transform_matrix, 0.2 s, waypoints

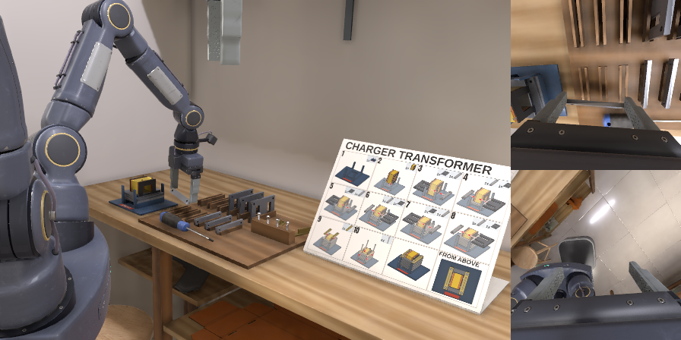R 346 -279 481, 0 0 -100, 0 -100 0, 110. L 349 476 82, -5 12 -99, 45 -88 -13, 96. Base. Camera 260 -889 493, 20 95 -25, 98 -20 3
right matrix: 1.000 0.000 -0.002 0.346 0.000 -1.000 0.001 -0.279 -0.002 -0.001 -1.000 0.481; gripper: 0.110
left matrix: 0.893 0.448 -0.054 0.349 0.451 -0.885 0.119 0.476 0.006 -0.131 -0.991 0.082; gripper: 0.096
base: 0.000 0.000 0.000

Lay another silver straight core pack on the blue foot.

right matrix: 1.000 0.000 -0.001 0.346 0.000 -1.000 0.001 -0.279 -0.001 -0.001 -1.000 0.481
left matrix: 0.969 0.183 -0.164 0.338 0.199 -0.976 0.086 0.487 -0.145 -0.116 -0.983 0.080; gripper: 0.092
